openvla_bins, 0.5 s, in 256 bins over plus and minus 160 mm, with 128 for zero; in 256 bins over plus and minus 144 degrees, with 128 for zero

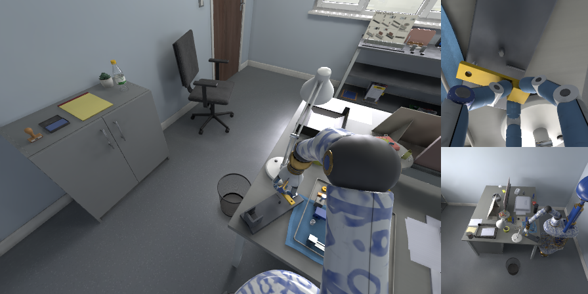R 266 179 798, -4 67 75, -35 -71 61, 14, tips 0 -12 144, 14 7 146, -15 7 145. Base. Head 31 46. Camera 764, 0 -70 -72

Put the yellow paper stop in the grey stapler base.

127 130 130 128 128 128 0 128 127 128 127 128 128 128 128 128 128 128 128 128 128
